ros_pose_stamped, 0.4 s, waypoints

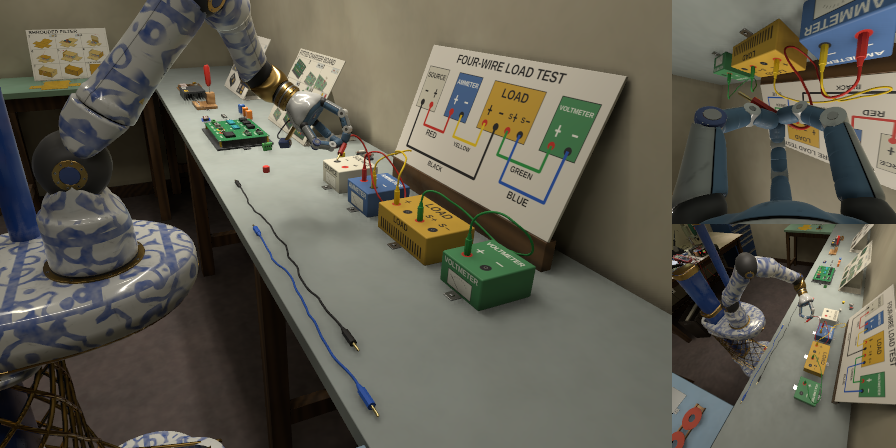R 578 94 178, 60 -61 -52, 80 50 32, 6, tips 0 -15 128, 7 -4 135, -8 -5 135. Base. Camera 137 -855 474, 36 83 -43, 92 -40 0
pose: {position: {x: 0.5776, y: 0.0937, z: 0.1776}, orientation: {x: 0.489, y: 0.723, z: -0.099, w: 0.478}}
gripper: {position: 0.0059}
thumb: {thumb_x: 0.0000, thumb_y: -0.0154, thumb_z: 0.1284}
index: {index_x: 0.0074, index_y: -0.0045, index_z: 0.1350}
middle: {middle_x: -0.0075, middle_y: -0.0046, middle_z: 0.1350}
base: {forward: 0.0000, left: 0.0000, turn_left: 0.000}

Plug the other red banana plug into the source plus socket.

pose: {position: {x: 0.6105, y: 0.1723, z: 0.1720}, orientation: {x: 0.578, y: 0.632, z: 0.108, w: 0.504}}
gripper: {position: 0.0194}
thumb: {thumb_x: 0.0000, thumb_y: -0.0096, thumb_z: 0.1249}
index: {index_x: -0.0179, index_y: -0.0104, index_z: 0.1125}
middle: {middle_x: 0.0186, middle_y: -0.0111, middle_z: 0.1115}
base: {forward: -0.0002, left: 0.0000, turn_left: 0.000}
